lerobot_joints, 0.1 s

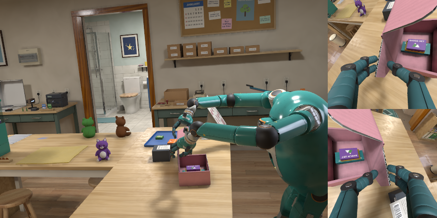R joints 80 56 -58 80 100 -51 41, 635 -109 185, 39 61 -69, 92 -21 33, 19, tips 0 -18 146, 12 18 146, -12 18 147. L joints 78 70 -63 89 105 -45 42, 618 198 187, 46 -55 -69, -88 -32 -34, 20, tips 0 19 145, 12 -19 147, -12 -18 147. Torso joints 478. Base. Camera 479 1663 732, 13 -97 -21, -99 -11 -8
{"right_j1.pos": 79.7, "right_j2.pos": 55.7, "right_j3.pos": -58.3, "right_j4.pos": 80.4, "right_j5.pos": 100.5, "right_j6.pos": -51.2, "right_j7.pos": 40.7, "right_grip.pos": 15, "right_thumb_x.pos": 0.0, "right_thumb_y.pos": -18.3, "right_thumb_z.pos": 145.7, "right_index_x.pos": 11.5, "right_index_y.pos": 18.0, "right_index_z.pos": 146.5, "right_middle_x.pos": -11.5, "right_middle_y.pos": 17.8, "right_middle_z.pos": 146.7, "left_j1.pos": 77.8, "left_j2.pos": 69.9, "left_j3.pos": -62.7, "left_j4.pos": 88.6, "left_j5.pos": 105.3, "left_j6.pos": -45.4, "left_j7.pos": 42.0, "left_grip.pos": 16, "left_thumb_x.pos": 0.0, "left_thumb_y.pos": 19.0, "left_thumb_z.pos": 145.4, "left_index_x.pos": 11.5, "left_index_y.pos": -18.5, "left_index_z.pos": 146.6, "left_middle_x.pos": -11.5, "left_middle_y.pos": -18.0, "left_middle_z.pos": 146.7, "t1.pos": 477.8, "forward.pos": 0.0, "left.pos": 0.0, "turn_left.pos": 0.0}

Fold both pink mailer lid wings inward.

{"right_j1.pos": 79.7, "right_j2.pos": 55.6, "right_j3.pos": -58.3, "right_j4.pos": 80.3, "right_j5.pos": 100.5, "right_j6.pos": -51.2, "right_j7.pos": 40.7, "right_grip.pos": 8, "right_thumb_x.pos": 0.0, "right_thumb_y.pos": -13.6, "right_thumb_z.pos": 145.7, "right_index_x.pos": 11.5, "right_index_y.pos": 13.0, "right_index_z.pos": 146.5, "right_middle_x.pos": -11.5, "right_middle_y.pos": 12.8, "right_middle_z.pos": 146.7, "left_j1.pos": 77.8, "left_j2.pos": 69.8, "left_j3.pos": -62.7, "left_j4.pos": 88.5, "left_j5.pos": 105.3, "left_j6.pos": -45.4, "left_j7.pos": 42.0, "left_grip.pos": 9, "left_thumb_x.pos": 0.0, "left_thumb_y.pos": 14.0, "left_thumb_z.pos": 145.4, "left_index_x.pos": 11.5, "left_index_y.pos": -13.5, "left_index_z.pos": 146.6, "left_middle_x.pos": -11.5, "left_middle_y.pos": -13.0, "left_middle_z.pos": 146.7, "t1.pos": 477.8, "forward.pos": 0.0, "left.pos": 0.0, "turn_left.pos": 0.0}
